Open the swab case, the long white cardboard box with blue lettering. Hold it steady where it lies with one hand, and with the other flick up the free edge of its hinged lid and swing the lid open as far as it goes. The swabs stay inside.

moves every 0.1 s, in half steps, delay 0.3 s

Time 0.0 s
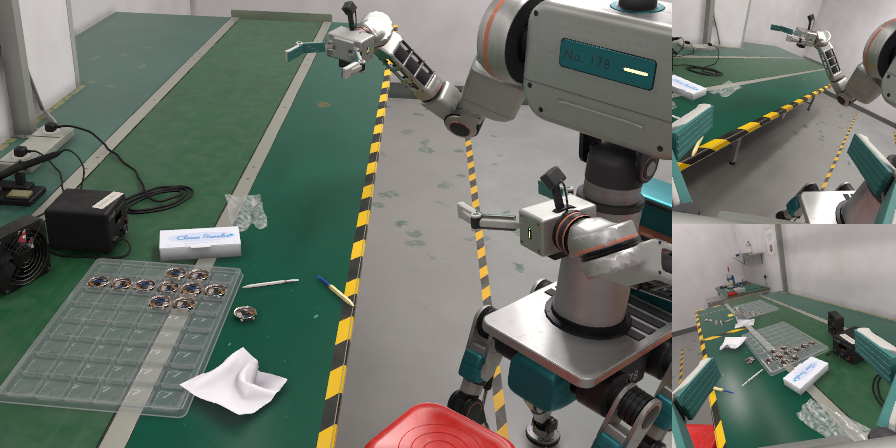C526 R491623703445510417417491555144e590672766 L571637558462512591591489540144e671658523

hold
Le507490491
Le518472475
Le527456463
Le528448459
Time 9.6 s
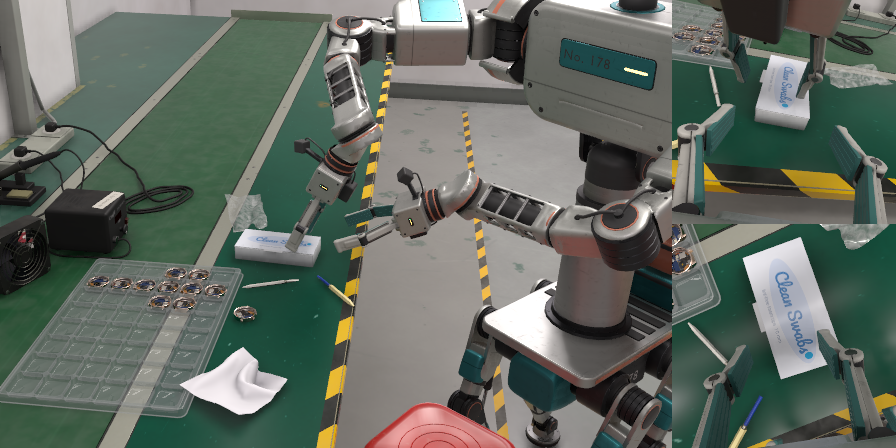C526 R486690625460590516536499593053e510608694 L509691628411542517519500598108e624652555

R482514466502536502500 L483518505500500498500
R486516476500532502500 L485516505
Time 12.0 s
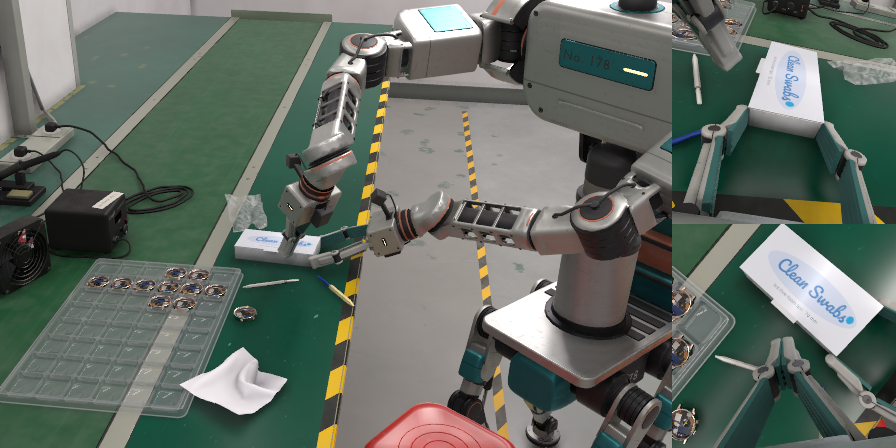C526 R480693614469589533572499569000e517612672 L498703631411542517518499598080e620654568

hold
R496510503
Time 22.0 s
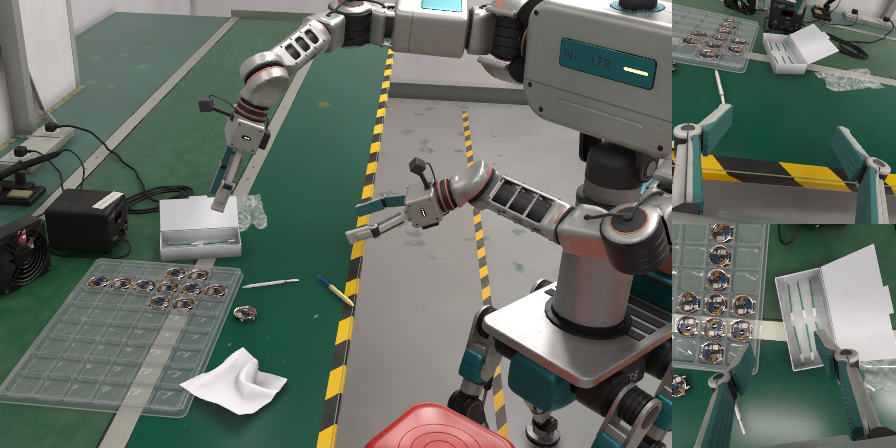C526 R444671630463593494483500599070e510600707 L515684627411542517518499598112e627651551

hold
hold
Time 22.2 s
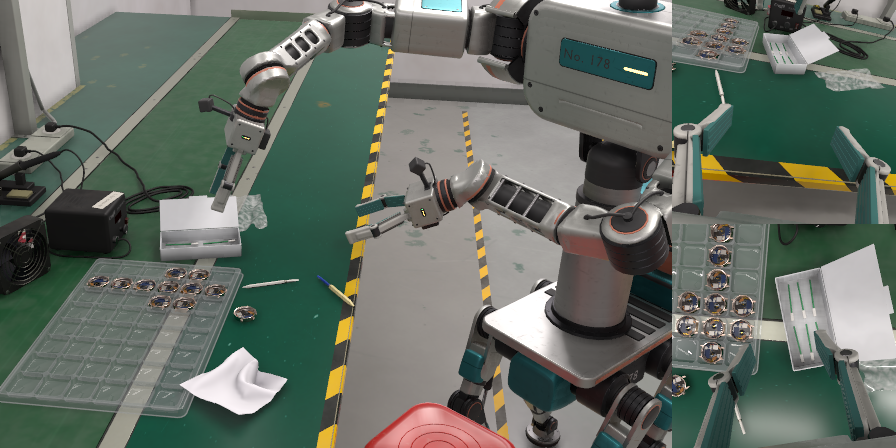C526 R444671630463593494483500599070e510600707 L515684627411542517518499598112e627651551

done
